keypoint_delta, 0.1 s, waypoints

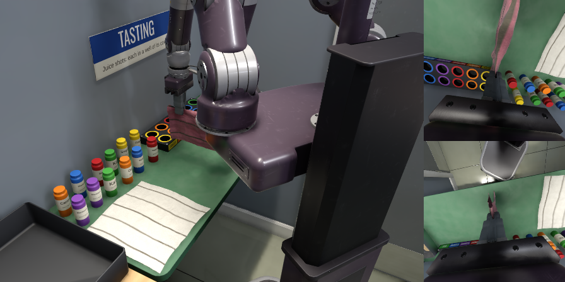R 55 529 930, 0 100 0, -46 0 -89, 3. L -97 529 1011, 0 100 0, -46 0 -89, 2. Base. Camera 706, 1 54 84, 100 -2 0

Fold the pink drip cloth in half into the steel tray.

R506489518503500508499500499 L506490517501500506497500498 B500500500
